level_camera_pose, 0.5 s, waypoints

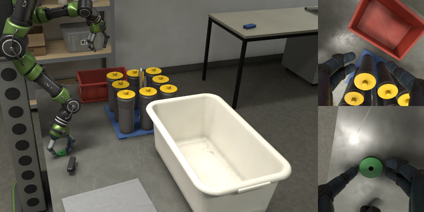R -406 1022 1313, 0 100 0, 71 0 71, 48, tips 0 -32 145, 12 33 146, -12 33 146. L -295 705 1818, 0 100 1, 71 0 70, 53, tips 0 36 145, 12 -35 146, -12 -34 146. Base. Camera 1038, 2 50 86, 100 -4 0
R399756578500600500571500571048t500500500i500500500m500500500 L426676704500600501571500570053t500500500i500500500m500500500 B500500500

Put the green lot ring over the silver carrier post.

R398756578500600500571500571032t500511501i500489501m500488501 L426676704500600501571500570054
